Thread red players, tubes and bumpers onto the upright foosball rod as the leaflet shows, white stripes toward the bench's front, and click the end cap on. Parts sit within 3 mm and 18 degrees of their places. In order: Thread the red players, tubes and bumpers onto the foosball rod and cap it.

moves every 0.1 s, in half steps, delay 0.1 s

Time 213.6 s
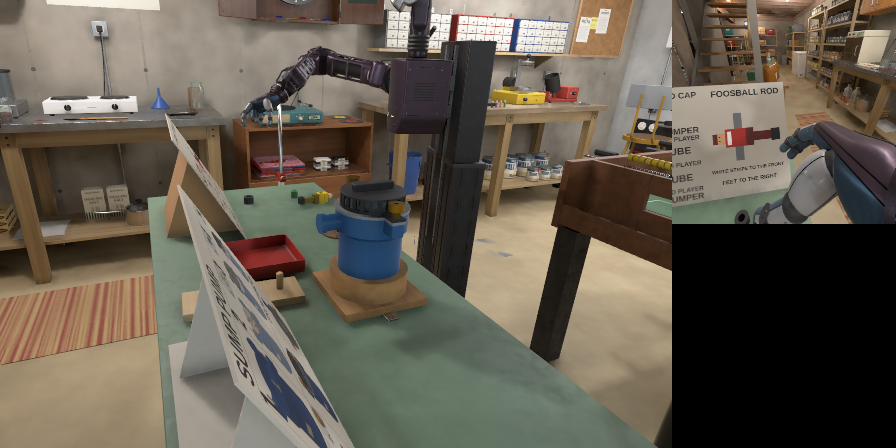C522 R439554594492576435401500512064t513501604i520578605m506578605r492534556l482533550e483509684

R505604464492512501500
R500606472493510503500e491590462
R497604477494510502500e497582467
R493596483496508501500e502572473
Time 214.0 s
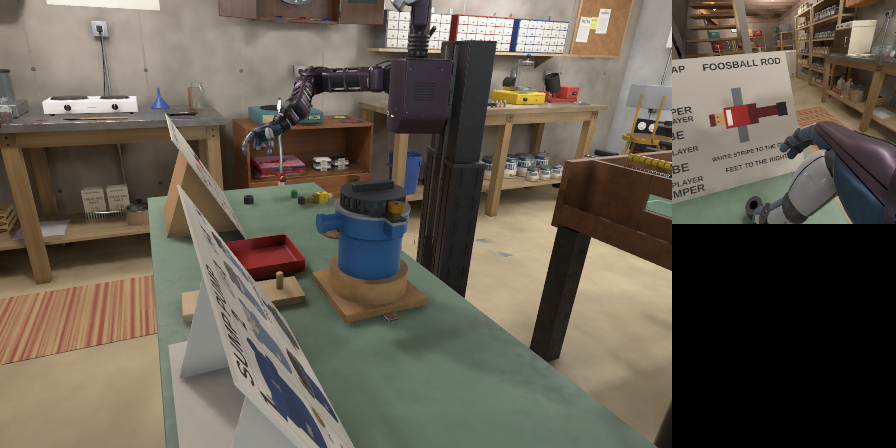C522 R440575586486572432402500520064t513501604i520578605m506578605r492534556l482533550e479527675

R493578488496506501500e506564478
R494556490e506544483
R496536489
R497518493
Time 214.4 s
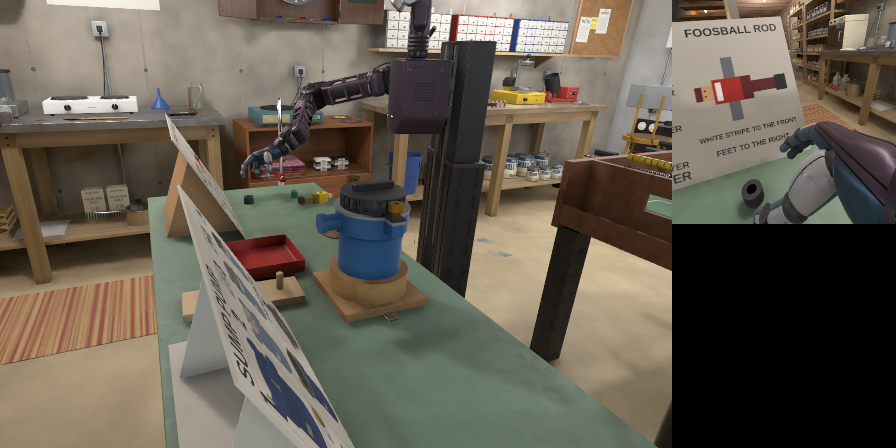C522 R438592583483570430403500524064t513501604i520578605m506578605r492534556l482533550e480539670

hold
hold
hold
hold
R499508487t499506500i500494500m500495500
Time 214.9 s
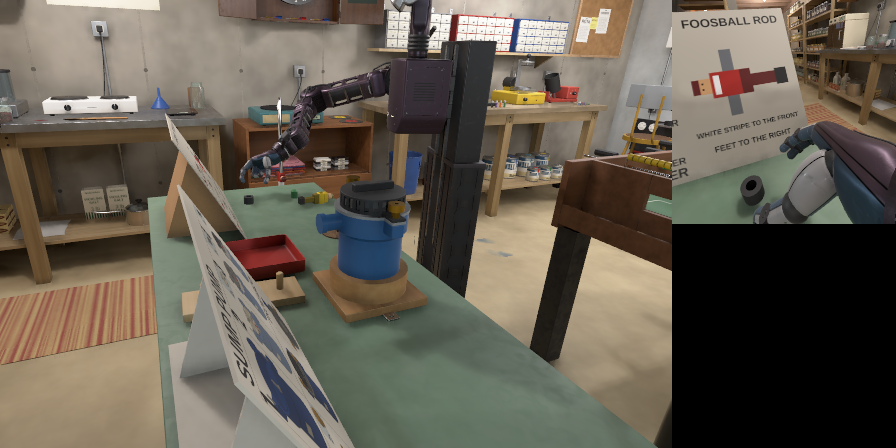C522 R437594582483570430403500524064t513501604i520578605m506578605r492534556l482533550e480541669

R495520476
R494530468m500495500
R493532466t500505500i500495500m500495500e507540469
R493532466t500505500i500494500m500495500
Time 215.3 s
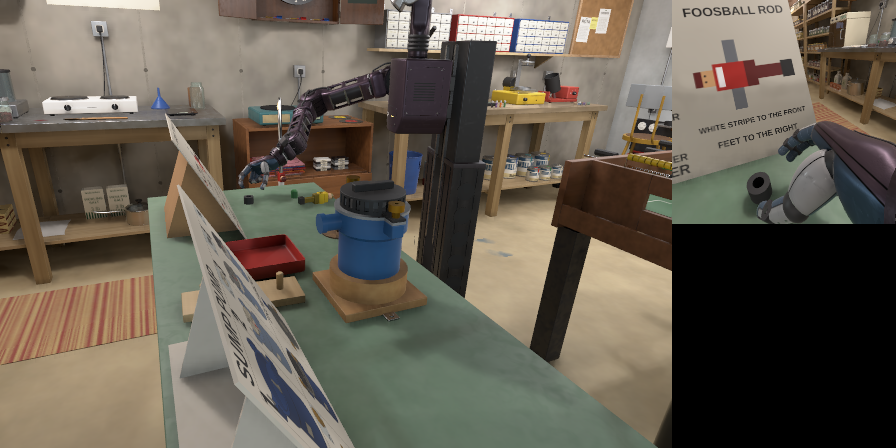C522 R436598578483570430403500524054t512506604i520572605m506573605r492534556l482533550e480544665

R494532468t500505500m500495500
R496524474t500505500i500495500m500495500
R499518481t500504500i500495500m500495500
R500508489t500504500i500495500m500495500
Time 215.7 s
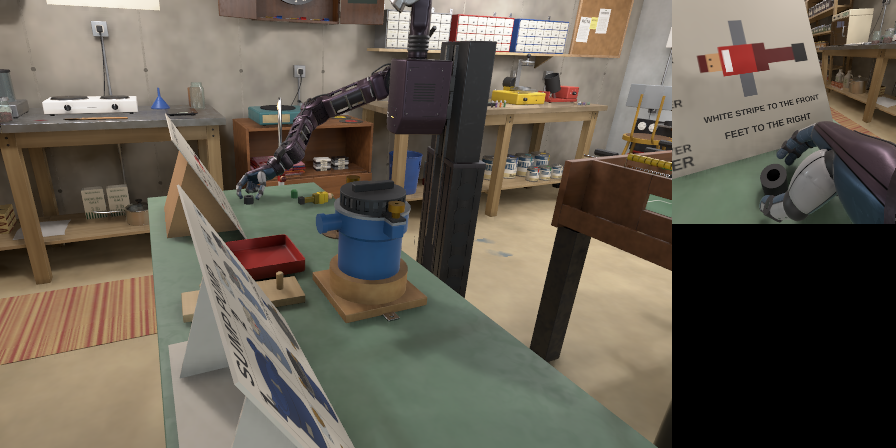C522 R434604572483570431403500524042t512512604i520566605m506567605r492534556l482533550e482551658

Rt500504500i500495500m500495500
Rt500504500i500495500m500495500
Rt500504500i500495500m500495500
Rt500504500i500495500m500495500
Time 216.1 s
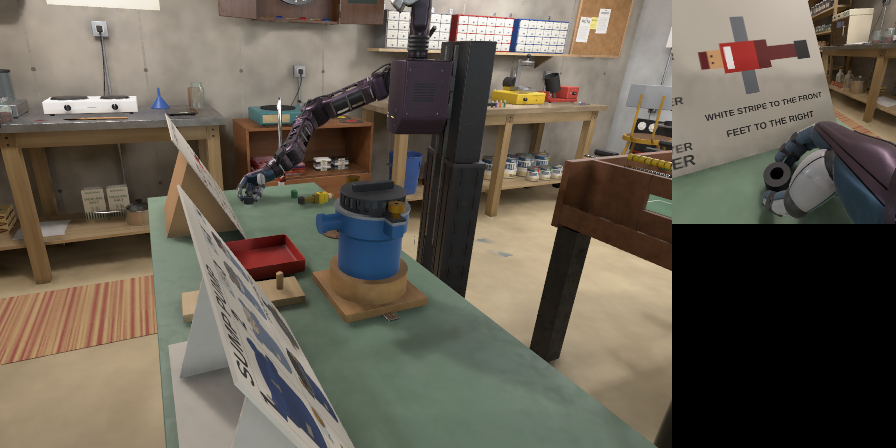C522 R434605572483570430403500524031t512516604i520559605m506561605r492534556l482533550e482552657

Rt500504500i500495500m500495500
Rt500501500i500495500m500495500
Rt500502500i499499500m500499500
Rt501509498i499497499m499498499r500500498l501500499
R502496499t501516496i499495498m499496498l501500498
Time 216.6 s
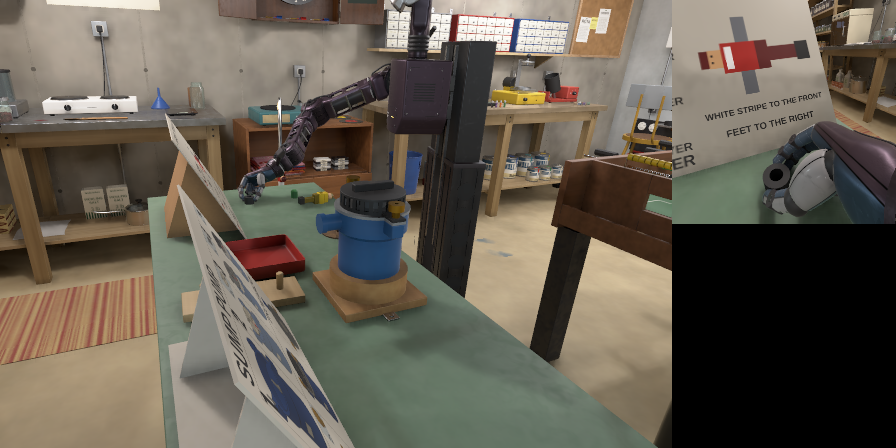C522 R434605572483570430403500524026t512517605i520555606m506556606r492534556l482533550e482551657

R502480499t501517496i499493498m499494498r500500497
R503460501i499492498m500492497l501500498
R509436512500502500500r500500498l500500498e487456527
R519420525r500500498e486444540
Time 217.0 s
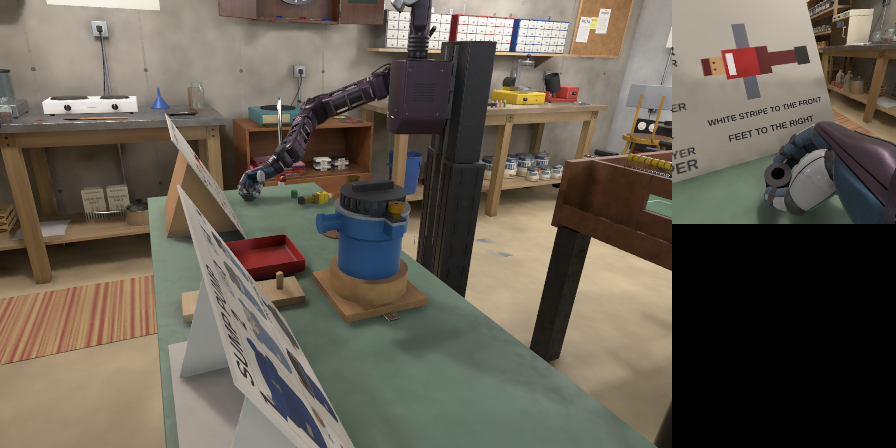C522 R434601572483570431403500524024t512520604i520556605m505557605r492533553l482533548e481550658

R524408538500504500500r500500498l500500498e489438554
R525406546
R522402549502504499500r500500498l500501498
R518400551502506499500e503436555
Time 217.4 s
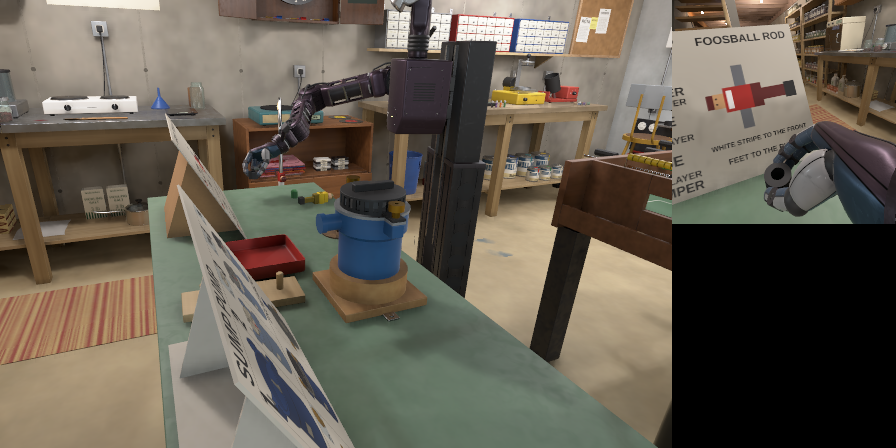C522 R438584579481570431403500526024t512520604i520555605m505556605r492533551l482533546e479538668

R513400549502506499500e505430550
R508400546502506499500r500501498l500501498e509430548
R503400546502506499500e511434543
R500398548502506499500
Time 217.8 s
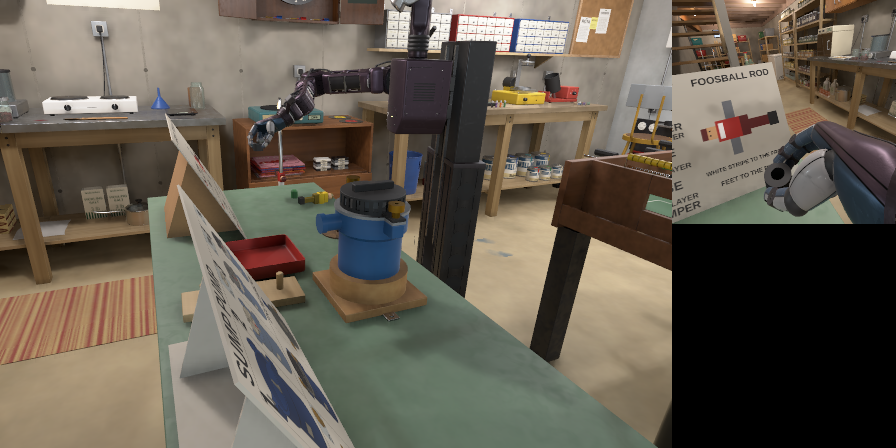C522 R440565589479570432405500530024t512520604i520555605m505556605r492534549l482534544e480525678

R496400549502506499500e522426545
R495402552502506499500r500501499e527424541
R495406558500506500500e534436547
R498412565502506499500
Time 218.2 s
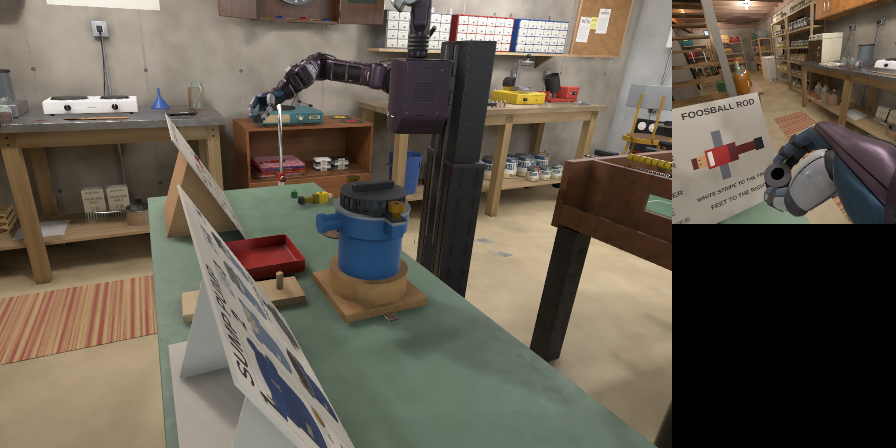C522 R439545600476571434406500534024t512520604i520555605m505556605r492534548l482535543e484511687

R501422577502508499500
R506432586502508499500
R515448591500506500500
R523462596500506500500
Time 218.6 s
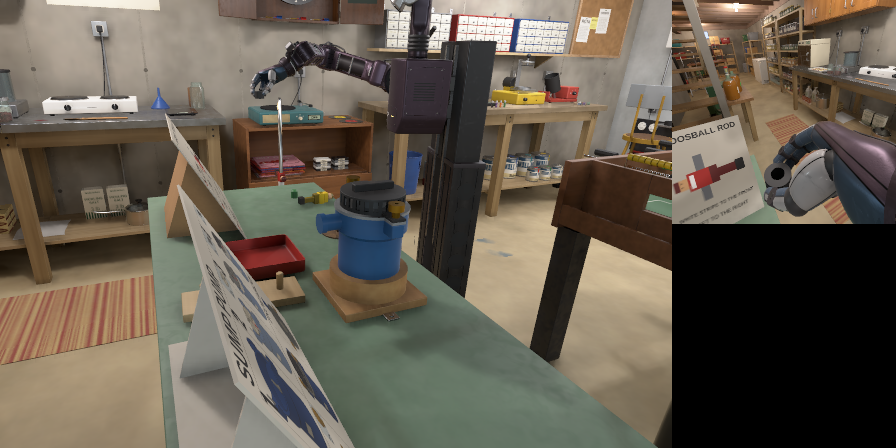C522 R439529615473572436408500539024t512520604i520555605m505556605r492535547l482535543e493504698

R531476600e577508575
R536486600502504499500e582514571
R541496598502504499500e587522566
R543504592502504499500e586534558
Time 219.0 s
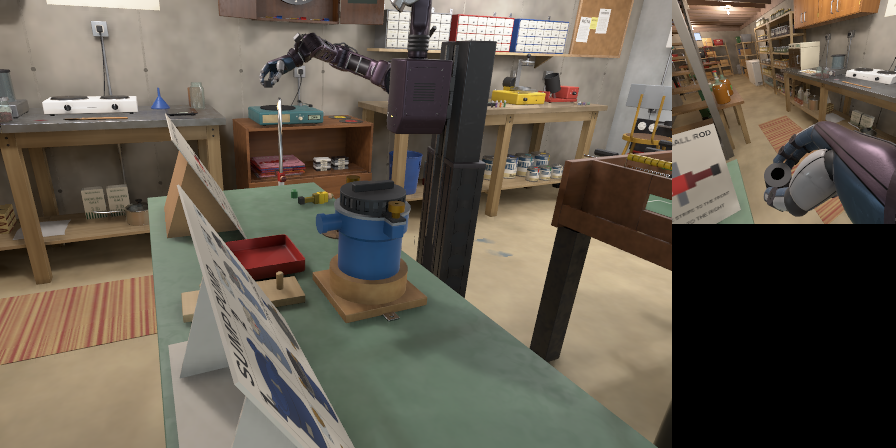C522 R444523635471572437409500542024t512520604i520555605m505556605r492535547l482535543e508505713

R539510577
R535514561502502499500
R526514539
R518512519
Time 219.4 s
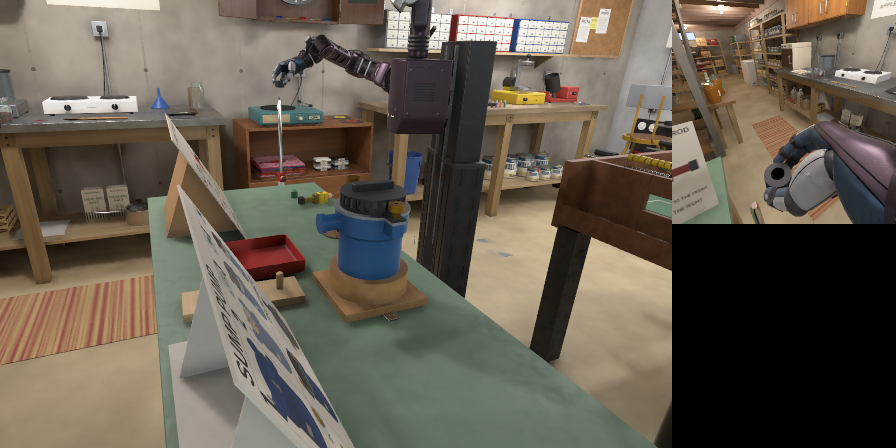C522 R452525652469572438410500544024t512520604i520555605m505556605r492535547l482535543e523512723

R507506506
R502502499
hold
hold
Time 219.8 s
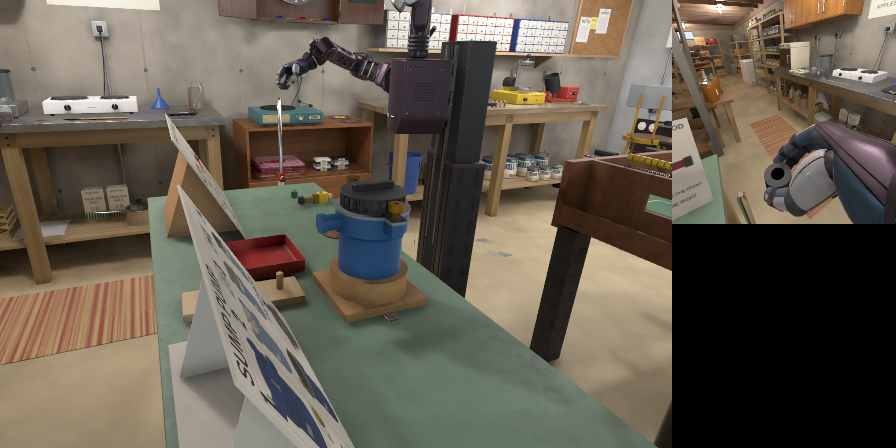C522 R454527655469572438410500544024t512520604i520555605m505556605r492535547l482535543e527513725

hold
hold
R499500498
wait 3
R496500480
R493500460
R489500446501500502500t500515497r499501500
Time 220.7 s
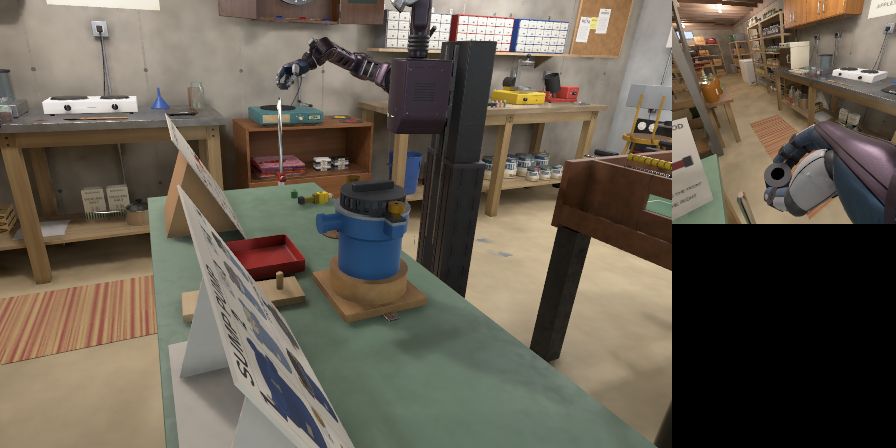C522 R454527654469572438410500544024t512520604i520555605m505556605r492535547l482535543e526513724

R489502446
R490510454
R495516465
R498524479
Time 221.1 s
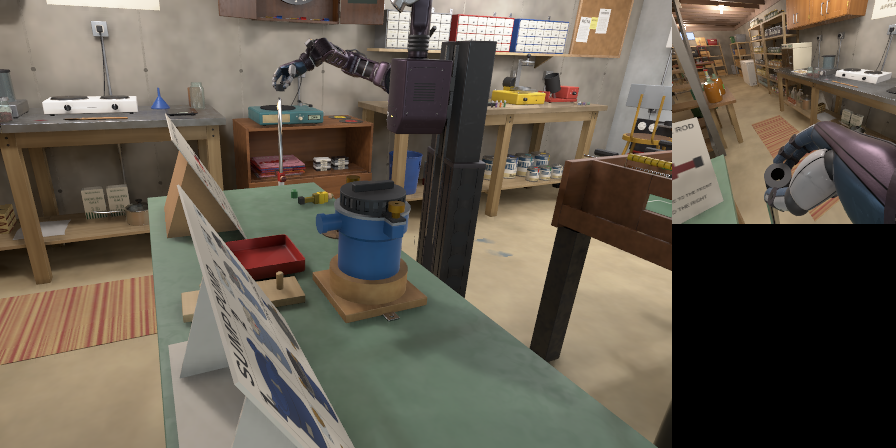C522 R451528644469572438410499544024t511520605i520555605m505556605r491536547l482535543e517510720

R501528491
R501532497
R502532499
R501534497
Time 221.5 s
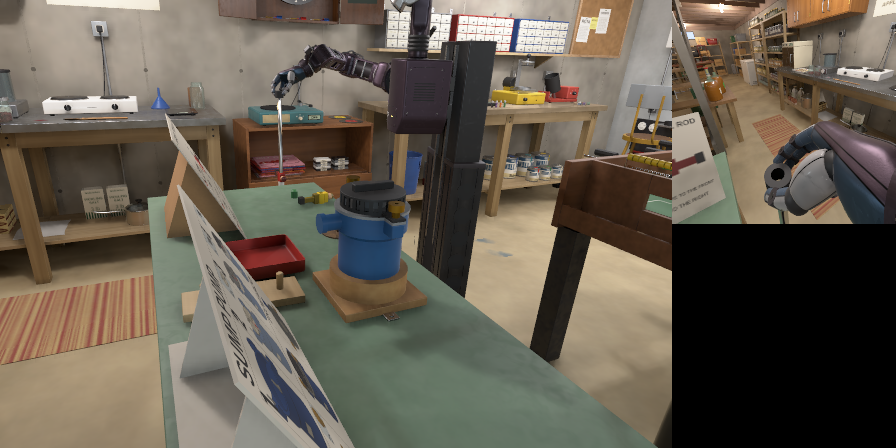C522 R451533642469572438410499545024t511520605i520555605m505556605r491536547l482535543e515512719

R501540497
R501558497
R501578497e500524500
R501596497e498528501
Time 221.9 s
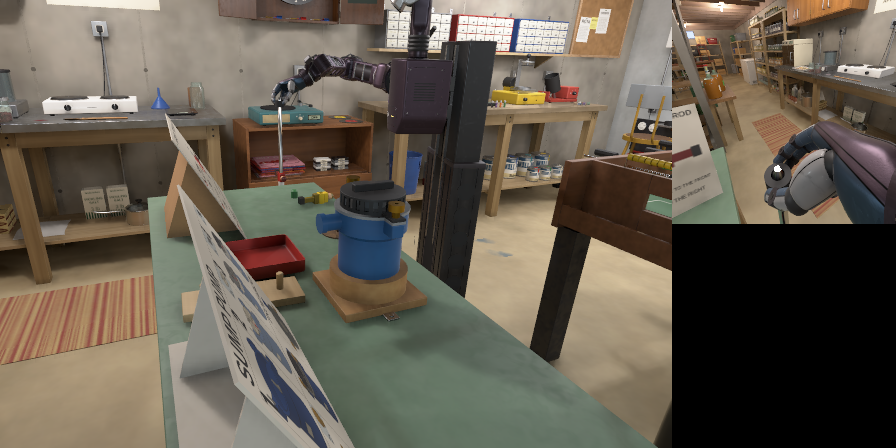C522 R451542642469572438410499545024t511520605i520555605m505556605r491536547l482535543e515515719

R501606497
R502610499
R502612499
R501612497
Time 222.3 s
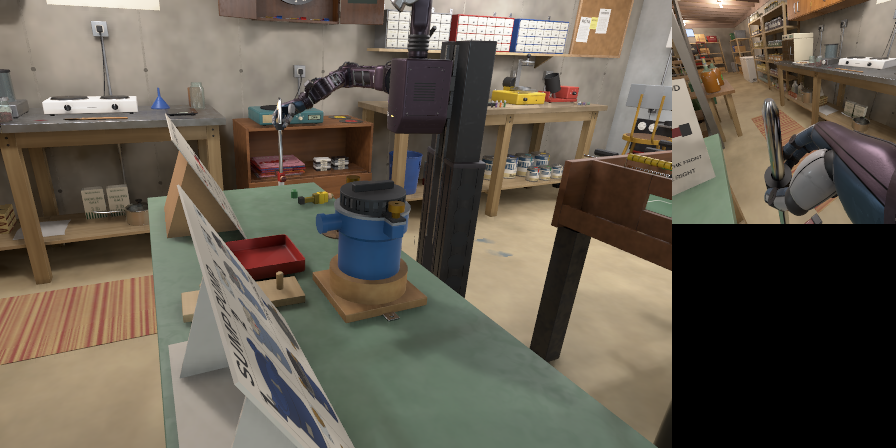C522 R451560642469572438410499544024t511519605i520555605m505556605r491536547l482535543e514522719

R501608497t502515496e483540485
R501602497e485542484
R502590499e488538486
R502574499
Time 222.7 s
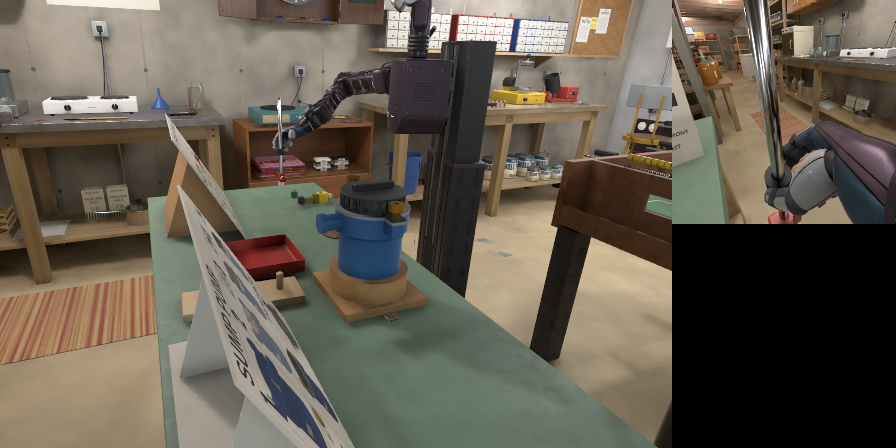C522 R451584642469572438410499544023t511520605i520555605m505556605r491536547l482535543e511531716

R501556497
R499538498
R501524497
R502512499
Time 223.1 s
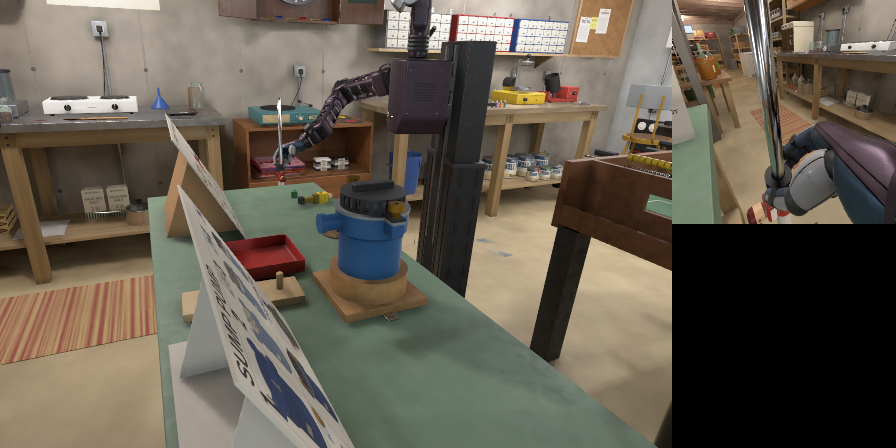C522 R451597642469572438410500544023t512520604i520555605m505556605r491536547l482535543e509537714

hold
hold
hold
Rt501508498i500496499m500496499
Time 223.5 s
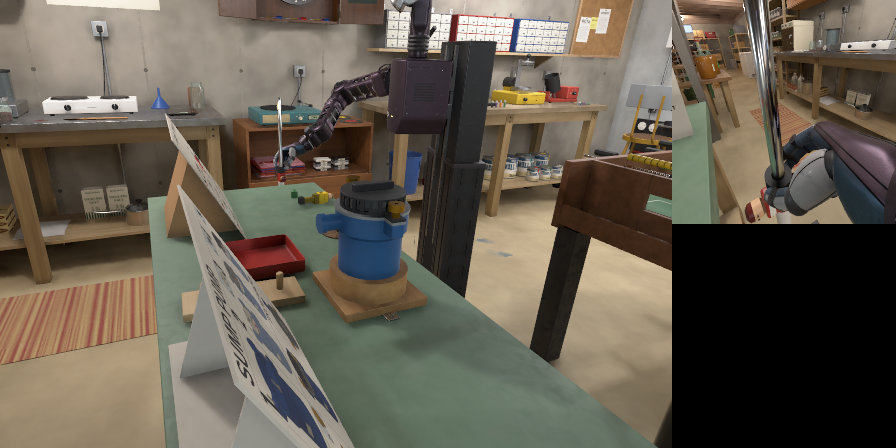C522 R451599642469572438410499544023t512520604i520555605m505556605r491536547l482535543e509538714

Rt499500500i500499500m500499500
Rt500498500i500502500m500502500
R501500497t500496500i500504500m500504500
Rt501491500i500513500m500511500r500500501l500500501
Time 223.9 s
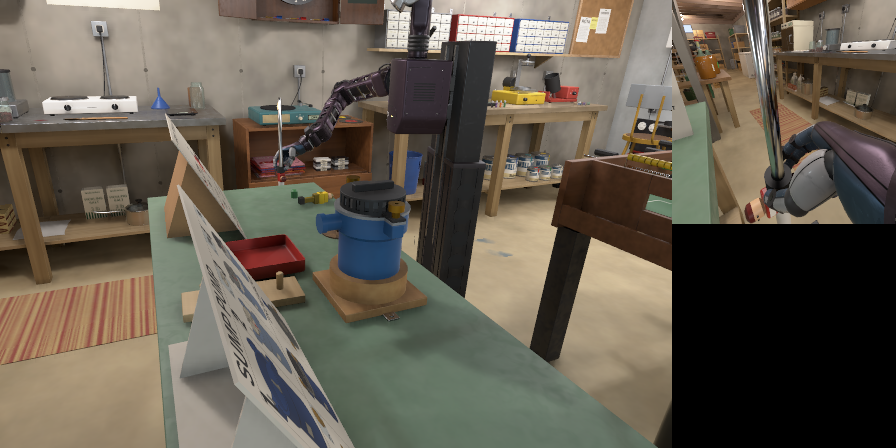C522 R451599642469572438410499544027t511518605i520556606m505558605r491536547l482535543e509538714

Rt501485500i500518500m500517500r500499504l501498502
Rt501489500i500514500m500513500r500499503l500498504
Rr500499505l500499503
Rt500499500r500500503l501499503
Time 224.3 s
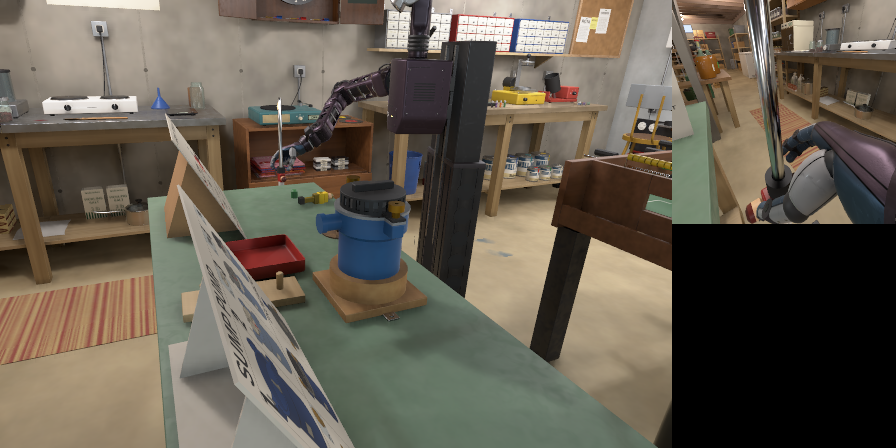C522 R451599642469572438410499544056t512505605i520573606m505573605r491535550l482533546e509538714

Rr500501503l501500504
Rr500500502
Rl500500502
hold
Rr500499501
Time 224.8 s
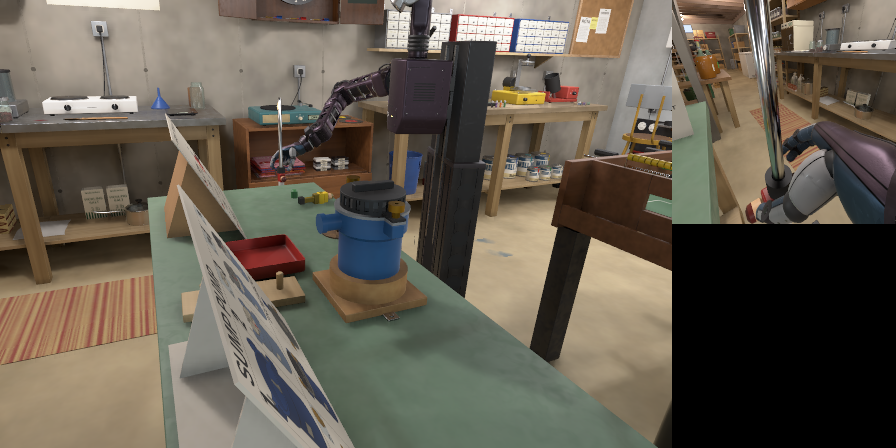C522 R451599642469572438410499544057t512505605i520574606m505574605r491535554l482533550e509538714

R507496508
R522490522
R545490527500498500500
R574494522500494500500
R590500499500490500500
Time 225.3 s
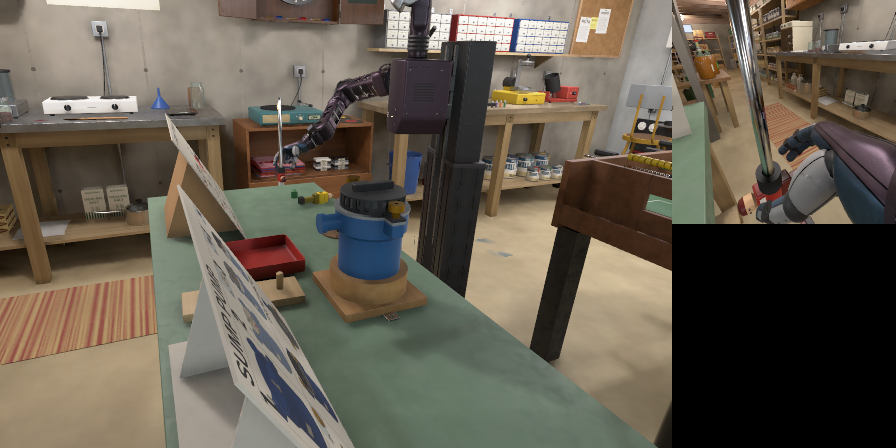C522 R455597645469572438410499544057t512505605i520574606m505574605r491534555l482533550e514537717

R594506467500484500500e521506509
R578508436498480501500
R554502414498478501500
R522492403496478500500
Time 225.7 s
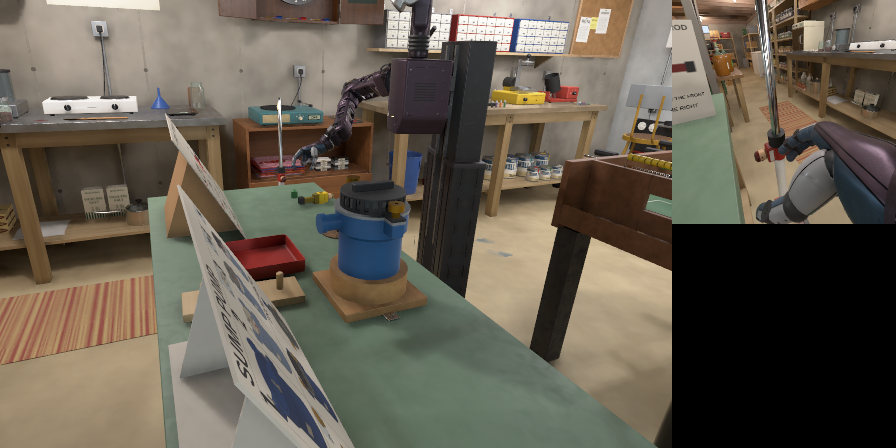C522 R473598641475572435406499535057t512505605i520574606m505574605r491534555l482533550e519538719

R493480395496480500500e430522448
R474472392496482500500e421514437
R468472394496486501500e422512428
R473478401494490500500e433514430
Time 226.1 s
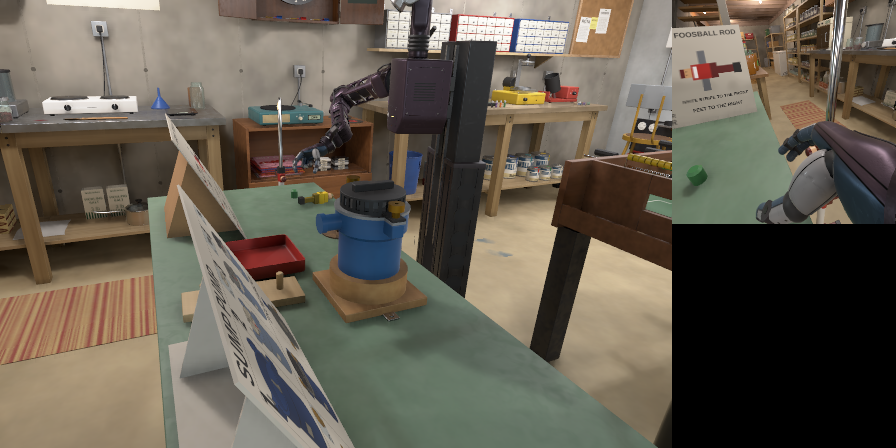C522 R474595620484570430402500522057t512505605i520574606m505574605r491534555l482533550e506544709

R483490410496494501500e444520430
R493502429498496501500e462520442
R498510451498498501500
R500510472
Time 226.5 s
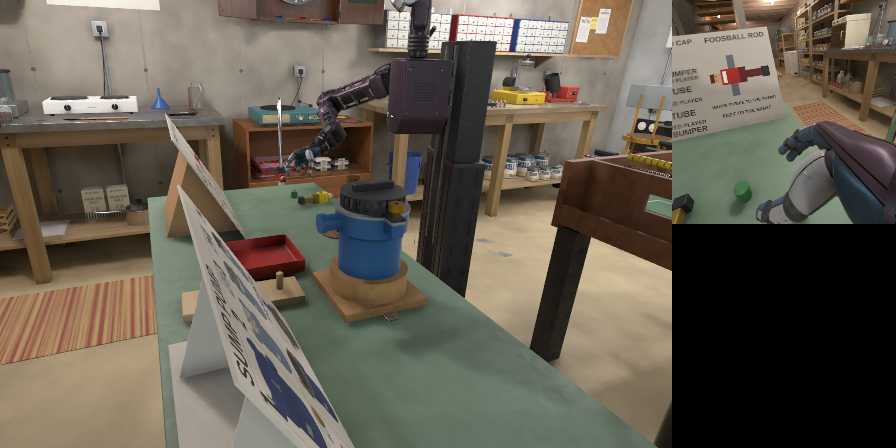C522 R470593603488568428401500517057t512505605i520574606m505574605r491534555l482533550e494547695

hold
hold
R502500499
hold
hold
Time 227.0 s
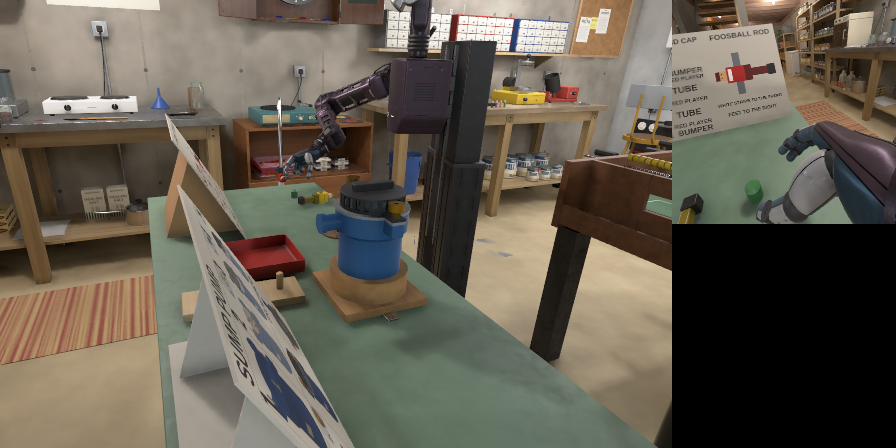C522 R470594599488567427401500517057t512505605i520574606m505574605r491534555l482533550e493549692

hold
R499510487t500504500i500496500m500495500
R496520478
R494530468i500496500m500495500
R493534466t500504500i500495500m500495500
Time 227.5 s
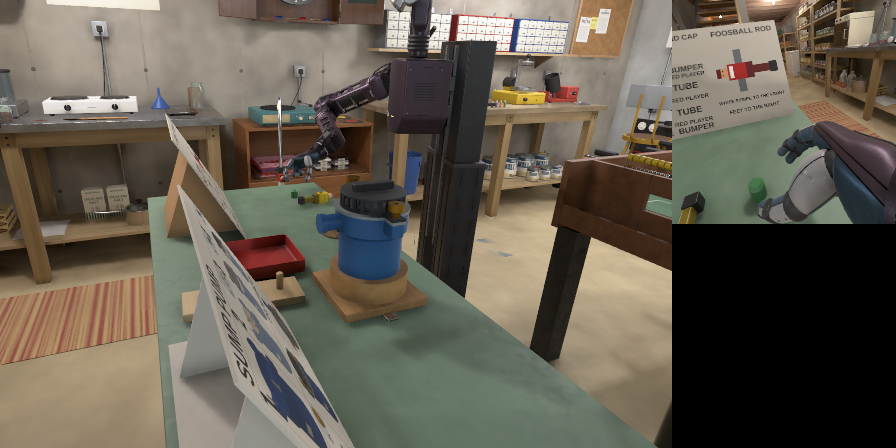C522 R469597597488568427401500516050t512508605i520570606m505570605r491534555l482533550e493551690

R495534465i500495500m500495500e490522465
R496532467t500504500i500495500m500495500
R498524473t500504500i500495500m500495500
R498518479t500504500i500494500m500495500
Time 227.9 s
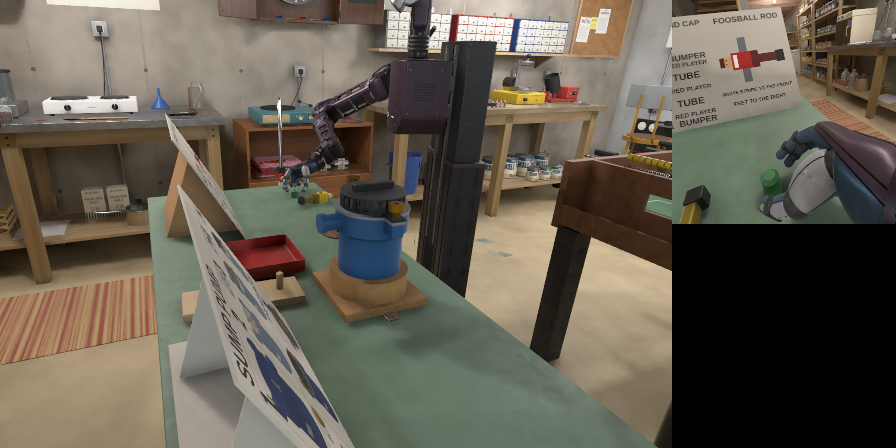C522 R468603590488567427401500516041t512511605i520565606m505564605r491534555l482533550e491556683

Rt500504500i500494500m500495500
Rt500504500i500494500m500495500
R502500499t500505500i500494500m500495500
Rt500505500i500494500m500495500
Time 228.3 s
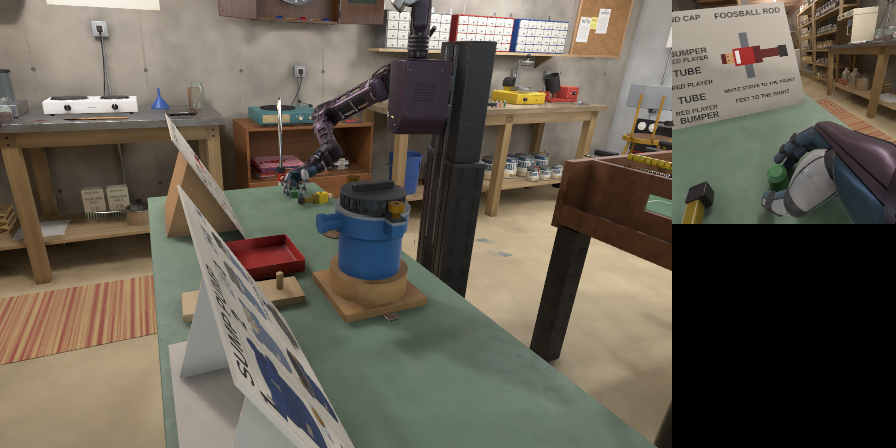C522 R468605588488567427401500516030t513516605i520558606m505558605r491534555l482533550e491558680

Rt500505500i500494500m500495500
Rt500505500i500494500m500495500
Rt500506500i500494500m500495500
Rt500501500i500497500m500495500
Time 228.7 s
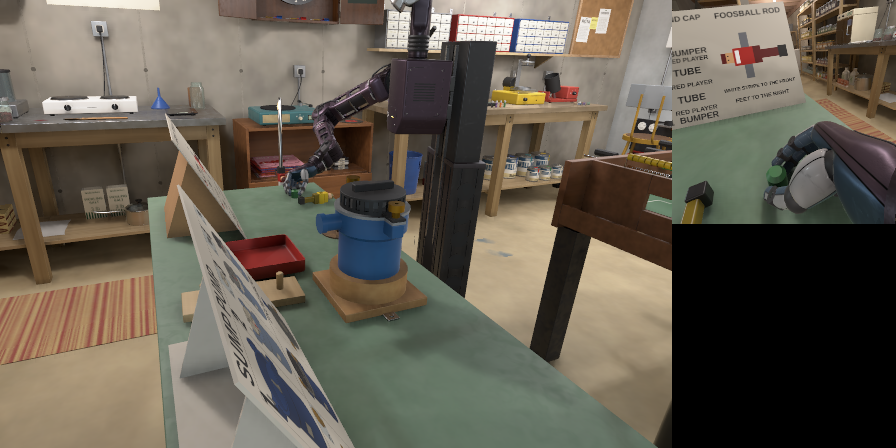C522 R468605588488568427401500517019t513521605i521552606m505553606r491534555l482533550e491558680

Rt500504499i499497499m500498499
Rt501509497i498495498m500497498r500500499l500500499
Rt501515496i498494497m499496497r500500497l501500498
R501496497t501515496
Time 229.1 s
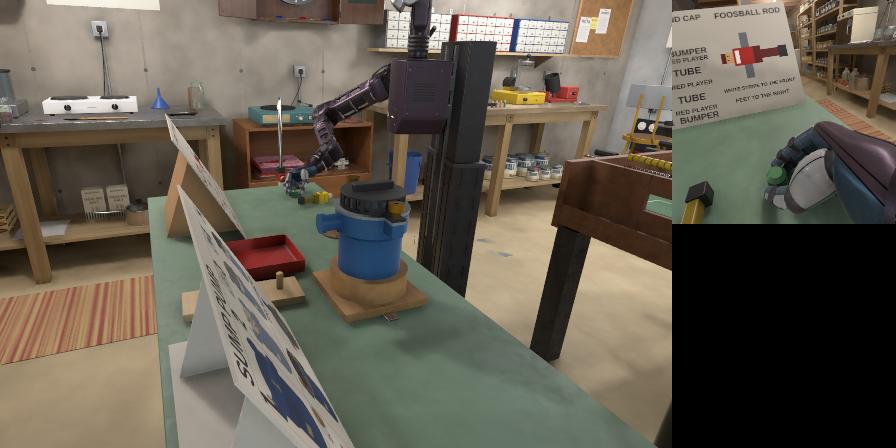C522 R468605588488568427401500517017t513521605i520550606m506551605r491534555l482533550e491558680

R501480497i499493498m500494498l501501498
R500458500m500494498r500500498l501500498
R491434510r500500498e483452517
R481414518502500499500r500500498l500500498
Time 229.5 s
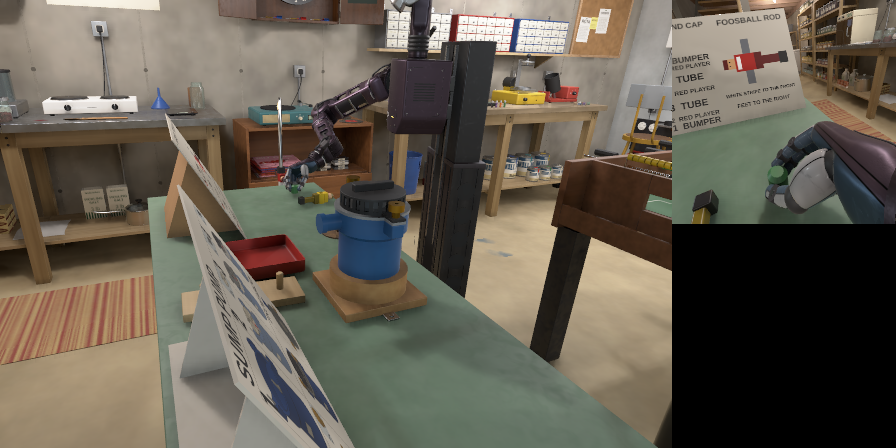C522 R468600589488567427401500517016t512522604i520550606m505551605r491534552l483533547e490556681

R474404526
R468400528504500499500r500500498l500500498e489422537
R465396527504500500500e489412532
R465394525504500500500e494410528
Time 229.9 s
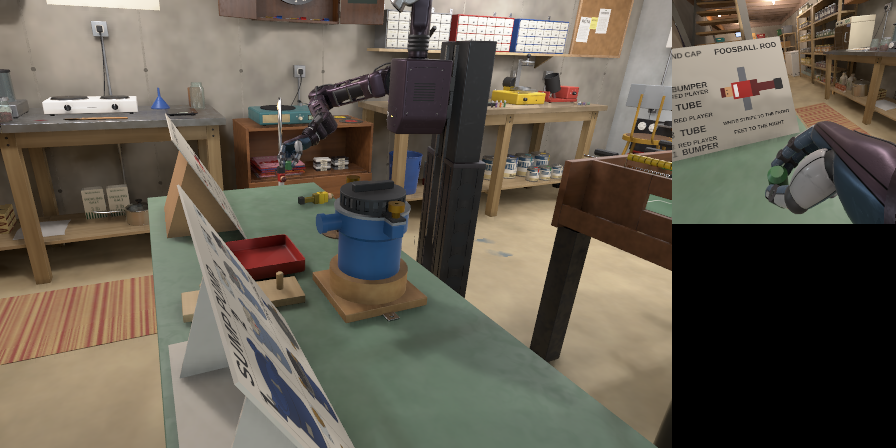C522 R462581594488569428401500517016t512522604i520550606m505551605r492534550l482533545e487542687

R467394524504502500500r500501498l500501499e500414526
R468394523504502499500e505416524
R470394523504504499500
R474392526504504500500
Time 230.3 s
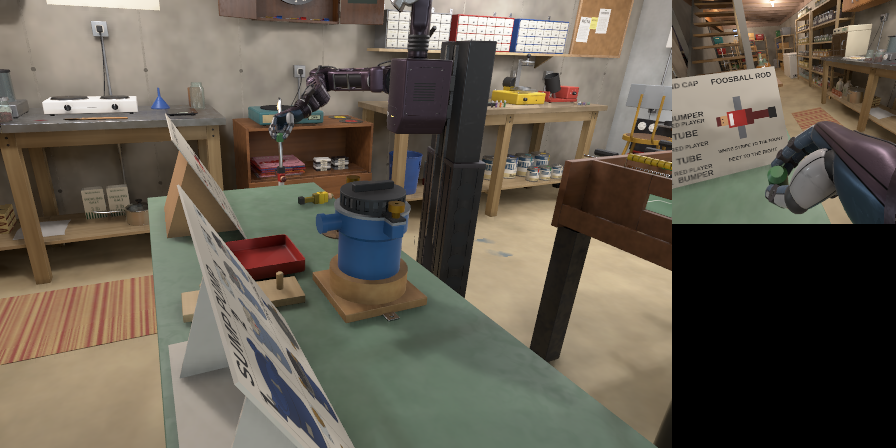C522 R455559599488571430402500518016t512522604i520550606m505551605r492534548l482534544e487525692

R478394532506506500500
R482396542506506500500e528430527
R487402555506508498500e538436536
R494412567504510499500e546454544
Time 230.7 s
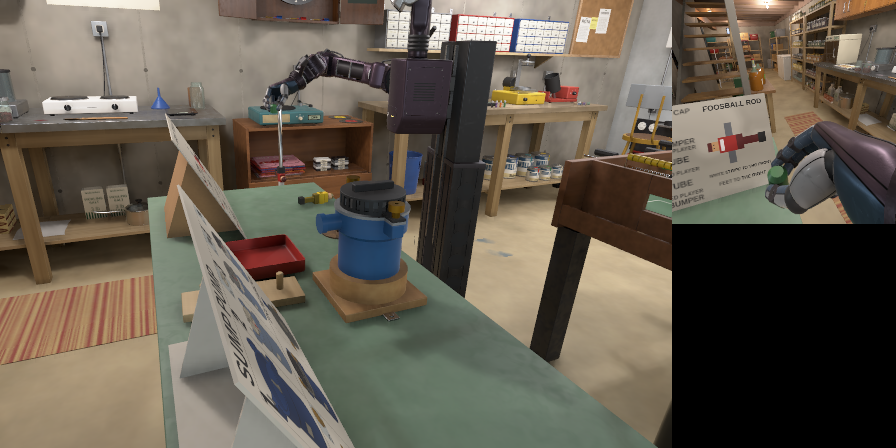C522 R450541606485573433402500521016t512522604i520550606m505551605r492535548l482534544e490510697

R500426582504510499500e556470553
R503444594504510500500e562488557
R508462600504510500500e570500562
R511478603504510499500
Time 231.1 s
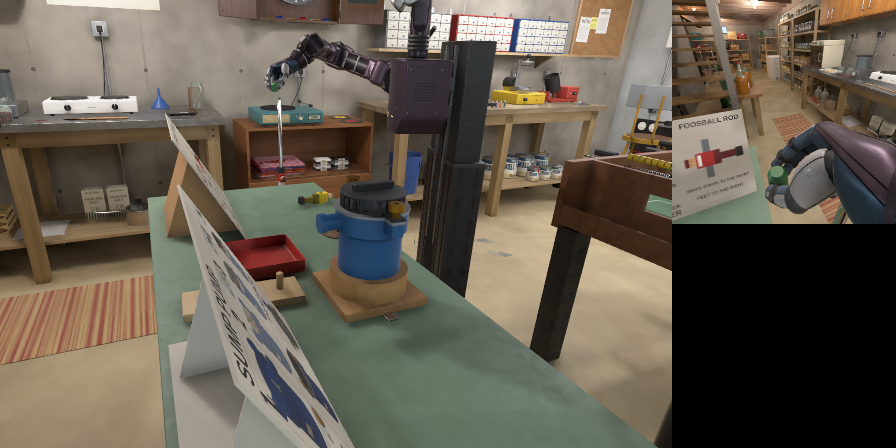C522 R450525625481575437404500529016t512522604i520550606m505551605r492535548l482534544e501504707

R513492607504510499500
R513502603504508499500
R512512590504506499500
R509516572504506499500
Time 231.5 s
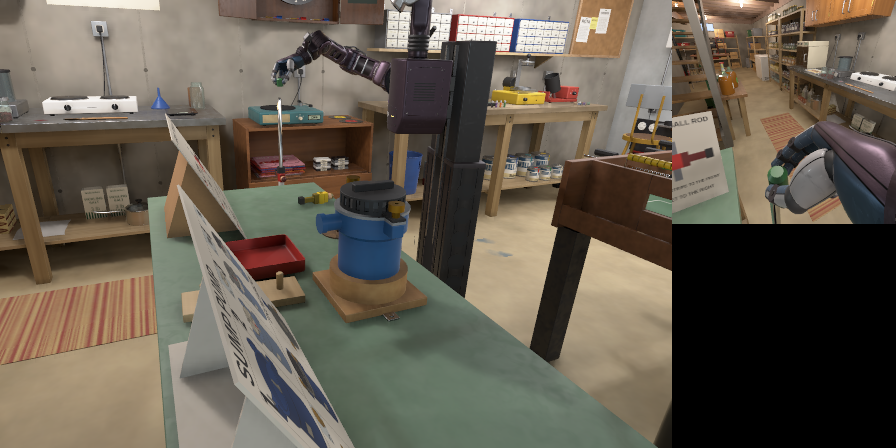C522 R452524646478576439406500535016t512522604i520550606m505551605r492535548l482534544e516508719

R507514545
R503512525
hold
R501502502500502500500
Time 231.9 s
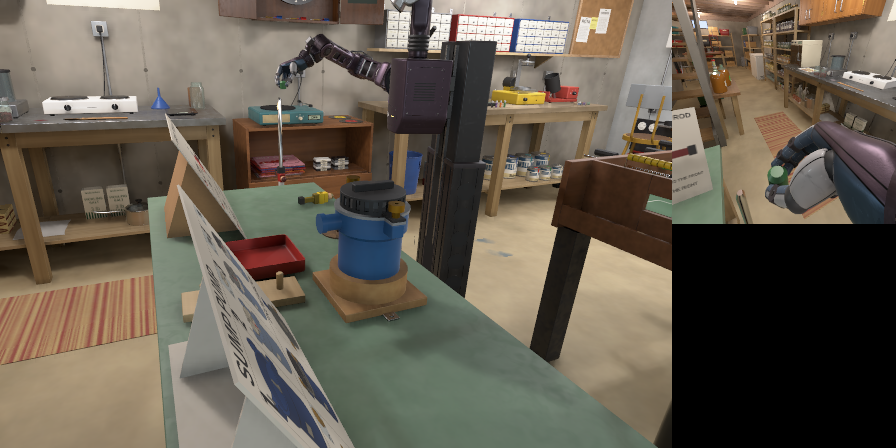C522 R453527655477577441407500537016t512522604i520550606m505551605r492535548l482534544e525512724

R501500497
hold
hold
R499500481498500501500
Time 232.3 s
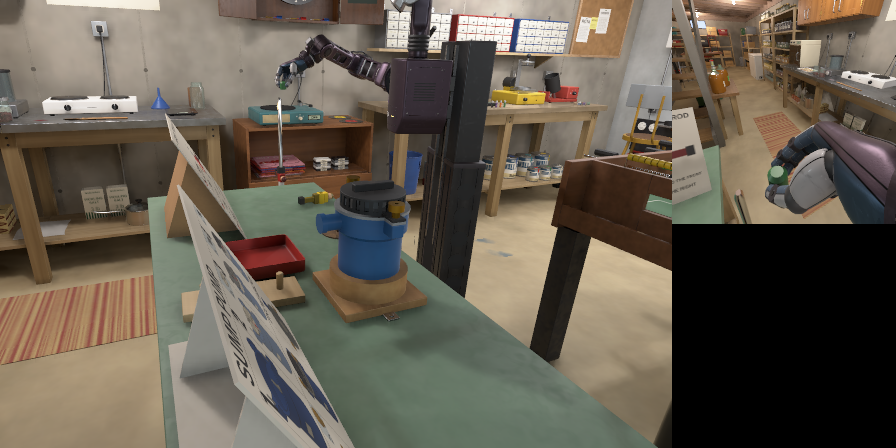C522 R453527655476577441407500538016t512522604i520550606m505551605r492535548l482534544e525512724

R496500463496500501500
R493502449495500504500
R493502449491500506500
R495508455491500506500
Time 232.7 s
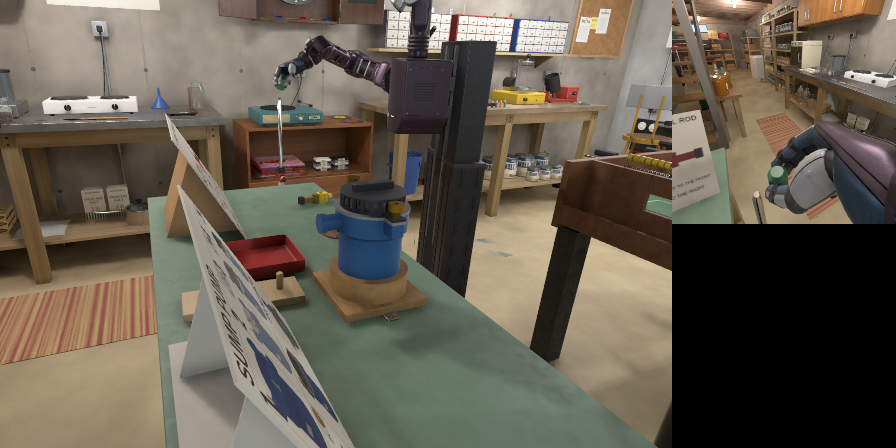C522 R452527648475575439407499538016t512522604i520550606m505551605r492535548l482534544e521511722

R497512465491500506500
R500520478
R500526489496500501500
R501530497e505506502
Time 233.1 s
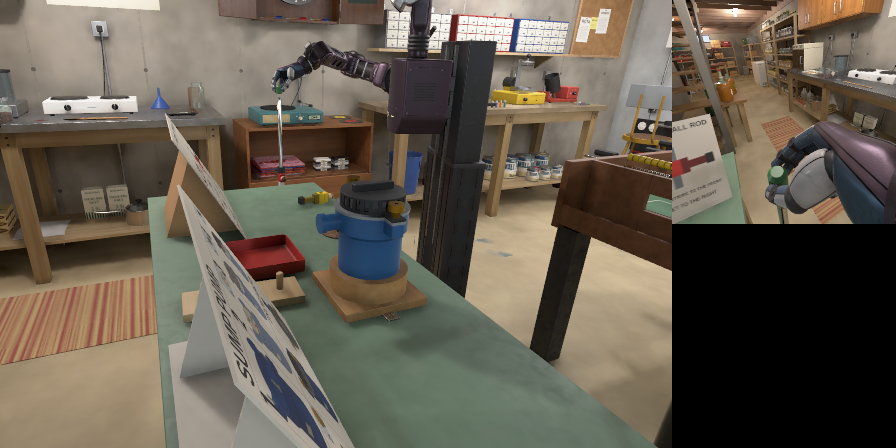C522 R451530642473571435407499538016t512522604i520550606m505551605r492535548l482534544e517512720

R501530497e506506504
R501526497e506504504
R501524497
hold
